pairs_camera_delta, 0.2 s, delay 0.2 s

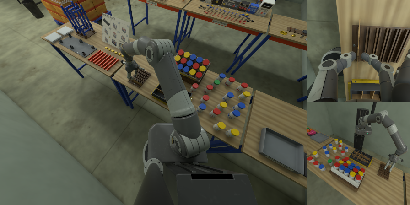R -189 -244 974, 0 45 89, 54 -75 38, 12, tips 0 -19 176, 30 125 157, 0 16 178, -30 121 160. Base. Camera 858, 0 -45 -89

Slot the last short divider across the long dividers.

position x=+0 y=+6 z=+12 thumb thumb_x=+0 thumb_y=+0 thumb_z=+0 index index_x=+0 index_y=+0 index_z=+0 middle middle_x=+0 middle_y=+0 middle_z=+0 ring ring_x=+0 ring_y=+2 ring_z=-3 | base forward=+0 left=+0 turn_left=+0.0
